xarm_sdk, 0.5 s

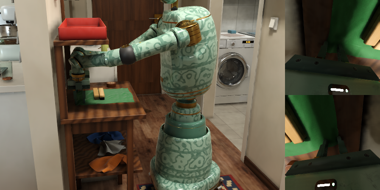R 624 -95 794, 1 1 -100, 100 1 1, 31. L 625 107 794, 0 0 -100, -100 0 0, 31. Base. Camera 567 1635 1324, -17 -93 -31, -98 18 0
right.set_servo_cartesian([624.4, -94.6, 793.5, 179.7, -0.5, 90.7])
right.set_gripper_position(239)
left.set_servo_cartesian([624.8, 106.7, 793.8, -179.7, -0.2, -89.7])
left.set_gripper_position(240)
base.move(0.0, 0.0, 0.0)

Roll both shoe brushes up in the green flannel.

right.set_servo_cartesian([623.9, -94.4, 788.1, 179.6, -0.5, 90.7])
left.set_servo_cartesian([625.2, 106.8, 788.0, -179.6, -0.2, -89.7])
base.move(0.3, 0.0, 0.0)
